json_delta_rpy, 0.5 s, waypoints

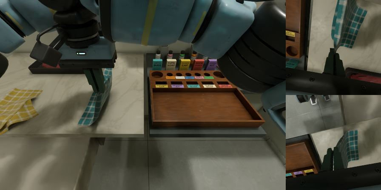R 469 115 990, 0 0 -100, 0 100 0, 5. L 640 122 989, 0 0 -100, 0 100 0, 3. Base. Head 0 45. Camera 228 0 1203, 71 0 -71, 0 -100 0

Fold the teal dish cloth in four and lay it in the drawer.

{"right": {"position": {"x": -9.7, "y": -1.4, "z": 35.7}}, "left": {"position": {"x": -9.1, "y": -0.4, "z": 36.3}, "rotation": {"roll": 0.0, "pitch": 0.1, "yaw": 0.0}}, "base": {"forward": 0.0, "left": 0.2, "turn_left": 0.0}}
